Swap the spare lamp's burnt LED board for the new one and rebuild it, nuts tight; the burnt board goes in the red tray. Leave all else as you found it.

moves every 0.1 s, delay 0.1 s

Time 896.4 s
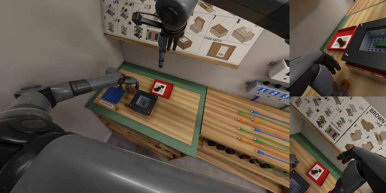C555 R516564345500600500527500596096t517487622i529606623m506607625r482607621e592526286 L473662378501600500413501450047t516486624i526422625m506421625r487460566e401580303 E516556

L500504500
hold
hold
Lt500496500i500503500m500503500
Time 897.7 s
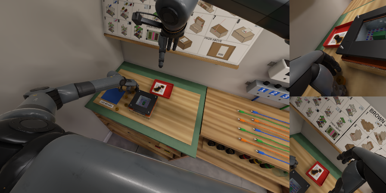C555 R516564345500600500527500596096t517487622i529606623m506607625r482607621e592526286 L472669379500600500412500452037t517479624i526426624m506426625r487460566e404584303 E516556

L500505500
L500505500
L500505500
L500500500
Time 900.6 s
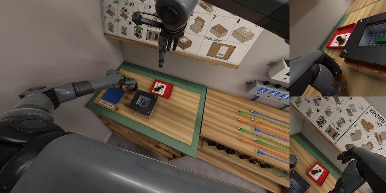C555 R516564345500600500527500596096t517487622i529606623m506607625r482607621e592526286 L473661378500600501415501447018t517471623i525435625m506436625r487458557e400581302 E516556

L510456495499488500500
L516463491499480501500e495509488
L523476488500469501500e507531483
L529487486500462500500e520542485
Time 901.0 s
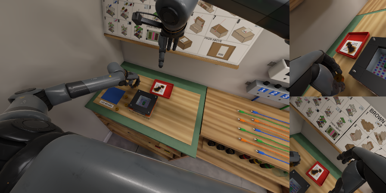C555 R516564345500600500527500596096t517487622i529606623m506607625r482607621e592527286 L480646375499600500435499424018t517471623i525435625m506436625r487458557e399585297 E516556

L533494485500457500500e534545491
L535499484500454500500e547544496
L536500483500453500500t500482495r500499499e557538500
L537500483500454500500e564530503
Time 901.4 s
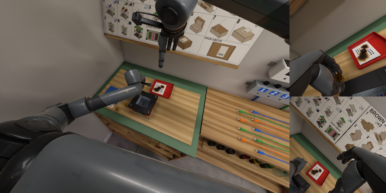C555 R516564345500600500527500596096t517487622i529606623m506607625r482607621e592526286 L495644368501600500498500400018t517471623i525435625m506436625r487458557e417603295 E516556

L537500482500455501500e570522504
L536502481499455501500e574515502
L535505482499456501500e573506502
L531509484499461501500e563498501
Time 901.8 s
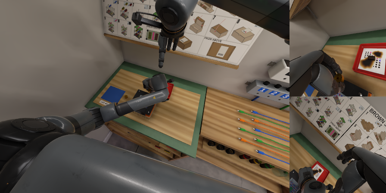C555 R516564345500600500527500596096t517487622i529606623m506607625r482607621e592526286 L509645361501600500561499421018t516471623i525436625m506436625r486457556e447609296 E516556

L525512487500470501500
L515511491500482501500
hold
L501501499499499500500
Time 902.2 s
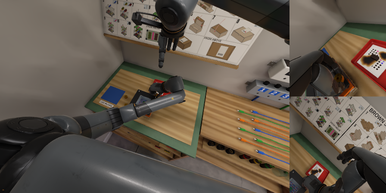C555 R516564345499600500527500596096t517487622i529606623m506607625r482607621e592526286 L516649357500600501582501443018t516471623i525436625m506436625r486457556e461608295 E516556

hold
hold
L500500499
L500501497
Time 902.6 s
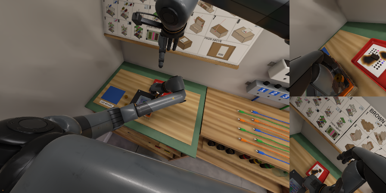C555 R516564345500600500527500596096t517487622i529606623m506607625r482607621e592526286 L517649357500600500582500443018t516471623i525436625m506436625r486457556e462608295 E516556

L499502496
hold
L499502499
L499503500
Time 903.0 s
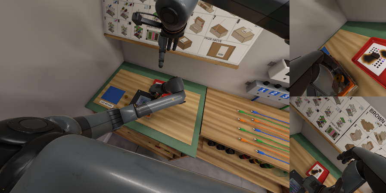C555 R516564345500600500527500596096t517487622i529606623m506607625r482607621e592527286 L516650356500600500582500443018t516471623i525436625m506436625r486457556e462609294 E516556

L499503500
L498502500
L498503500
L499504500
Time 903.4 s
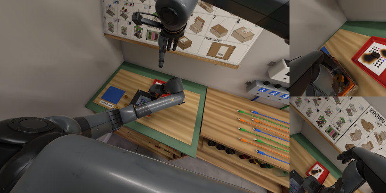C555 R516564345499600500527500596096t517487622i529606623m506607625r482607621e592527286 L516651356500600500582500443018t516471623i525436625m506436625r486457556e461609294 E516556

L500505500
L500505500
L500504500
L500500500
